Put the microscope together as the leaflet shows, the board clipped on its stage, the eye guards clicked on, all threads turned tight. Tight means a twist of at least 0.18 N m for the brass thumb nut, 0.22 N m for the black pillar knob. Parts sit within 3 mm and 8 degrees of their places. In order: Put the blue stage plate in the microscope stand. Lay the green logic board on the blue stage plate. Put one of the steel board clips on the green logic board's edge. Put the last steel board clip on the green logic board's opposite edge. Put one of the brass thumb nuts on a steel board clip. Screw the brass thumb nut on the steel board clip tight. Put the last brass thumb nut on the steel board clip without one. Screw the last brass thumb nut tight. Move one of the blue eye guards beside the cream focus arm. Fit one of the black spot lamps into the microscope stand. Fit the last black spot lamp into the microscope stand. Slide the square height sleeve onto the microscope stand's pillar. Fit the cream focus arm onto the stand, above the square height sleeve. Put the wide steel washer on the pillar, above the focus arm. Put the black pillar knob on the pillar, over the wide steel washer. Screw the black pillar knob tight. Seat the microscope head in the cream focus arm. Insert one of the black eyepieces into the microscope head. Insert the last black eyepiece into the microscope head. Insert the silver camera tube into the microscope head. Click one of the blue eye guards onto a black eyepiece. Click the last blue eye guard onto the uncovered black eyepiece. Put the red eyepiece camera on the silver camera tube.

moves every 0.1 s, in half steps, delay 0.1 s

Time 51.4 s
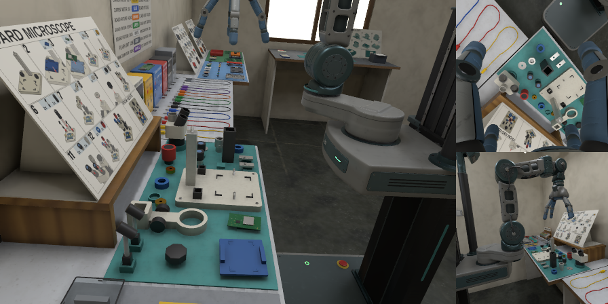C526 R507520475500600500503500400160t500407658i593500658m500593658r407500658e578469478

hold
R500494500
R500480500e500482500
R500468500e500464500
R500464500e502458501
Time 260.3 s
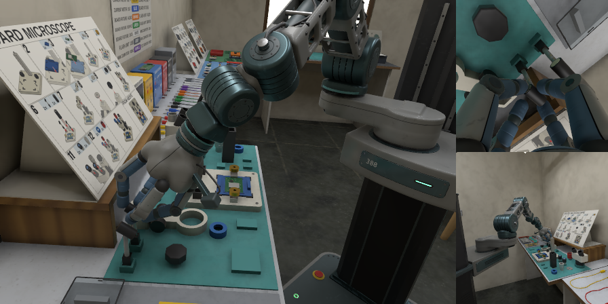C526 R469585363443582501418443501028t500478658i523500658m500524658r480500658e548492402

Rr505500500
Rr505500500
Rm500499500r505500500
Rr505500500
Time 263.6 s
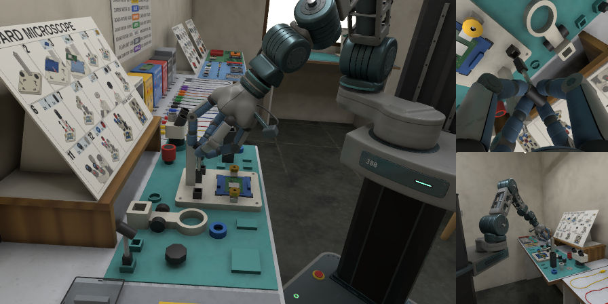C526 R494572402443582501418443502025t500479657i522500657m500522657r490500657e573472433

R503516499501500503500
R503514499502500504500
R500514500
R500512500
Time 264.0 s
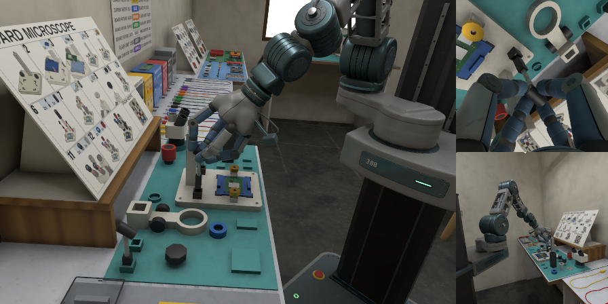C526 R495575402441580502420441501025t500479657i522500657m500522657r490500657e572473431

R500510500
R501508498
R501506498
R500504500
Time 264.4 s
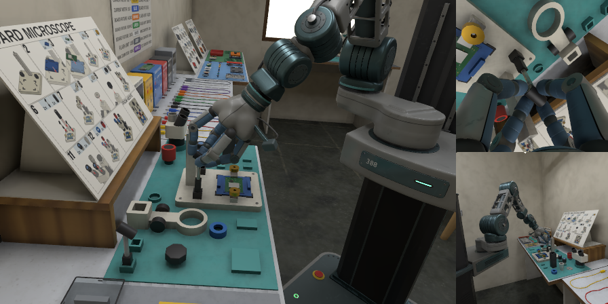C526 R495577402441580503420441501025t500479657i522500657m500522657r490500657e571474430

hold
Ri485499493m501485493r513499493
Ri485499493m501485493r513499493
Ri485499493m501485493r513499492
R500508500i485499493m501485493r513499492
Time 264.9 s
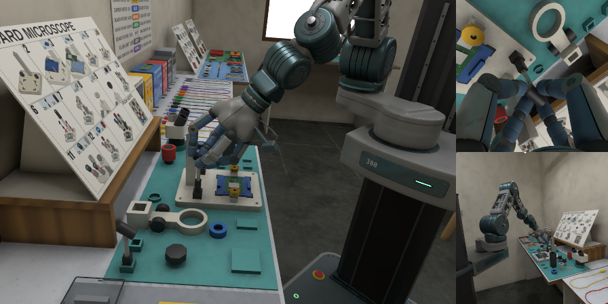C526 R495578402441580503420441501025t500479657i522500657m500522657r490500657e571474430

R500516500i485499493m501485493r513499492
R500520500i485499493m501485493r513499493
R500516500i485499493m501485493r513499493
Ri485499493m501485493r513499493
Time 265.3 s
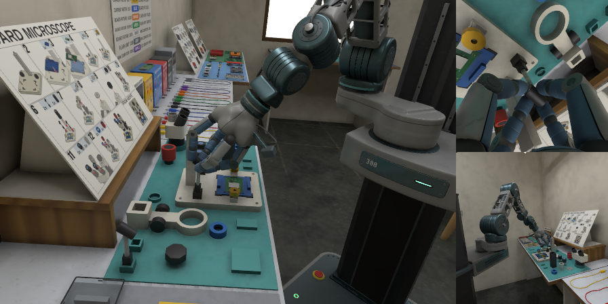C526 R494582402441580503420441501025t500479657i522500657m500523657r490500657e570476429

Ri485499493m502485493r513499493
Ri485499493m502485493r513499493
Ri485499493m502485493r513499493
Rt500507497i489499495m501489495r510499495
Rt500502499i496500498m500496498r503500498
Rt500499500i501500500m500501500r499500500
Rt500497500i503500500m500503500r497500500
Rt500495500i505500500m500505500r495500500
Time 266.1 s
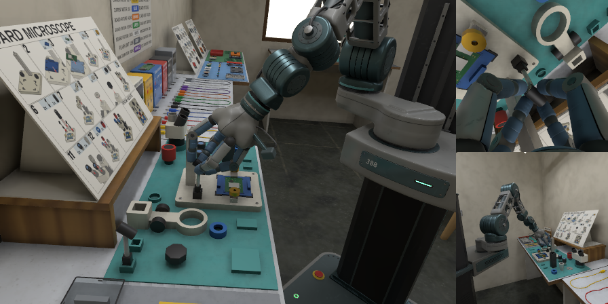C526 R494582402441580503420441501030t500476657i524500657m500525657r488500657e569476429

Rt500492500i508500500m500507500r482500500
Rt500496500i504500500m500504500r484500500
Rm500501500
hold
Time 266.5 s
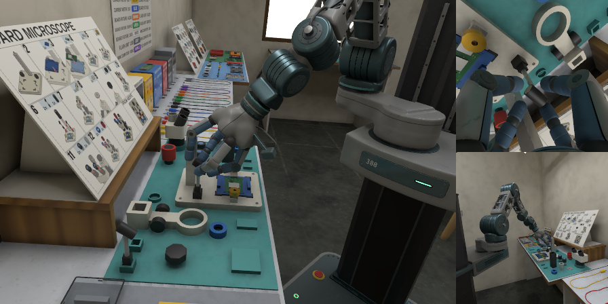C526 R494582402441580503420441501039t500471657i529500657m500530657r472500657e569476428

hold
R503498499
R512484500
R523468500
R533456499
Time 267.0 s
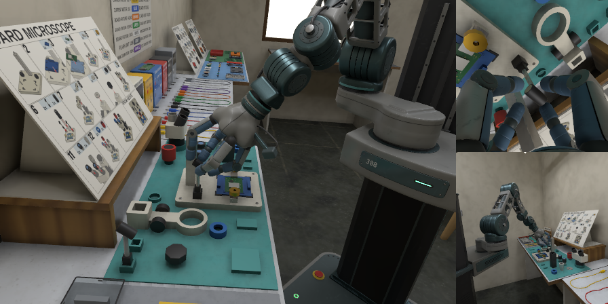C526 R497578402441580502420440501039t500471657i529500657m500529657r471500657e572473430

R535450495
R524450475
R510456450
R489472424
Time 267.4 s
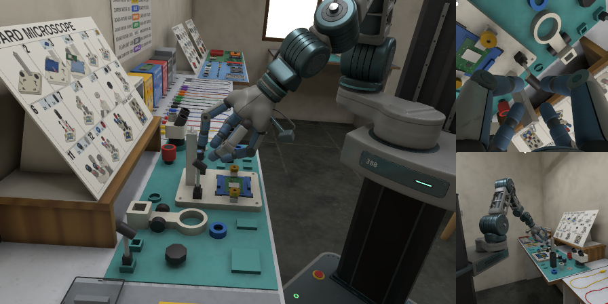C526 R502568397440580502420440501039t500471657i529500657m500529657r471500657e578469432

R468488407499500497500
R457498403
R454502404
R454502404
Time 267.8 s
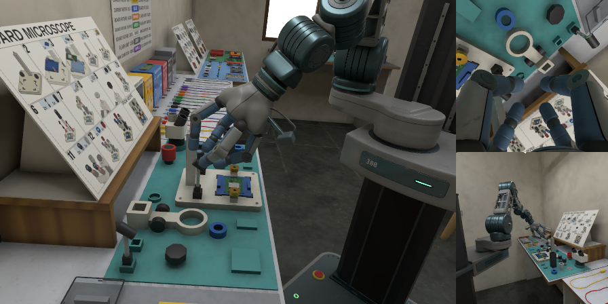C526 R496567379442581502419442501039t500471657i529500657m500529657r471500657e569474419

R454504404498498499500
R453506406
R453508410
R458510422
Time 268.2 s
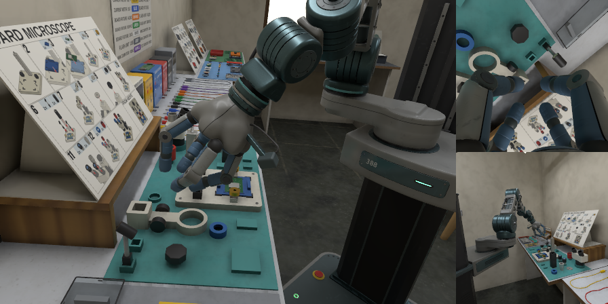C526 R486568359443582502418443501039t500471657i529500657m500529657r471500657e559481404

R462514438
R471518467
R479520488
R489514498
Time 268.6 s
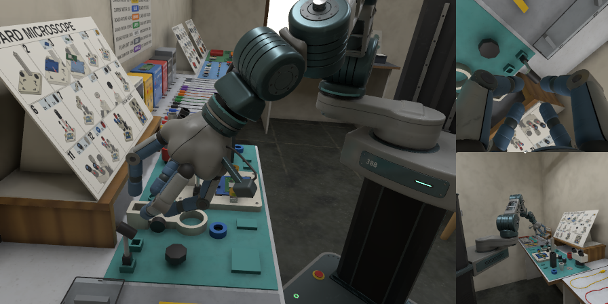C526 R478571348443582502418443501039t500471657i529500657m500529657r471500657e554487395

hold
R500500500
R500500500498500499500
R500500500
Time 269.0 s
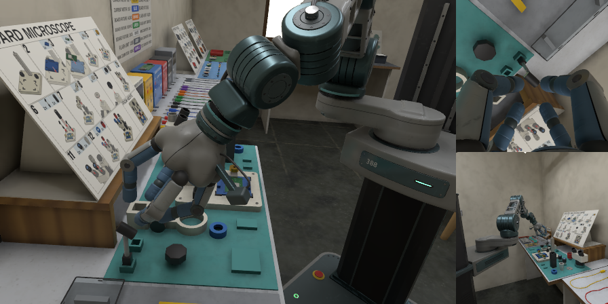C526 R477572348442582501418442501039t500471657i529500657m500529657r471500657e553487395

hold
R499502502
R487518502
R474538501e480530491
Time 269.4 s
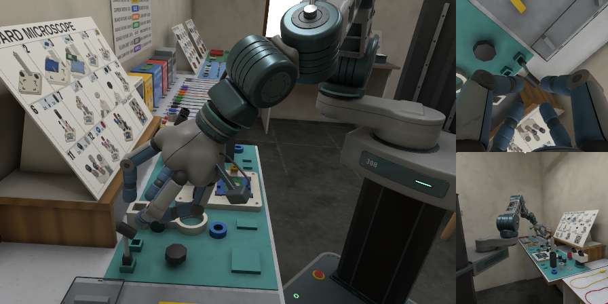C526 R477574348443582501418443501039t500471657i529500657m500529657r471500657e552488395

R467548501
R468546502
R475536499499500502500
R480528498
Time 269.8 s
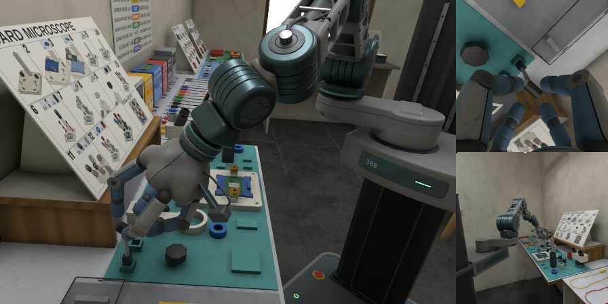C526 R471582349443582501418443501039t500471657i529500657m500529657r471500657e548494393

R488514500
R497504501
hold
hold
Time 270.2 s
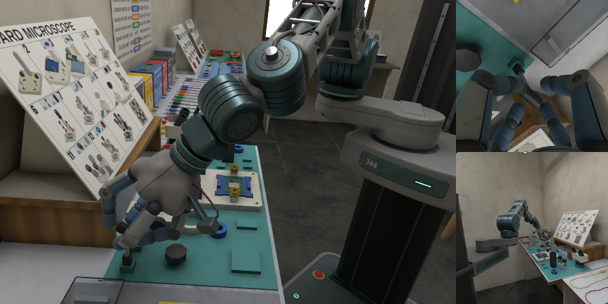C526 R469585348442582501418442502039t500471657i529500657m500529657r471500657e547496392

Rt500504500i496500500m500495500r505500500
hold
Ri496500500m500495500
Rt500504500i496500500m500495500r505500500
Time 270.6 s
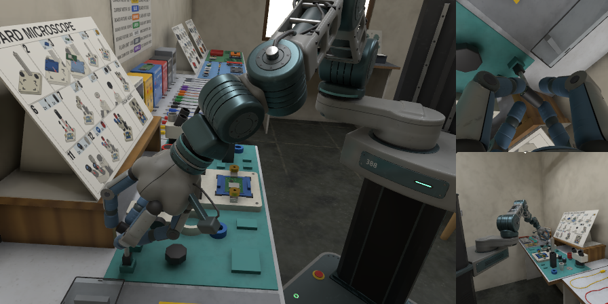C526 R469585348442582501418442502031t500475657i526500657m500525657r475500657e547496392

Ri496500500m500495500r505500500
Rt500501500i496500500m500495500r505500500
Rt500498500i496500500m500500499r505500500
Ri496500500r505500500
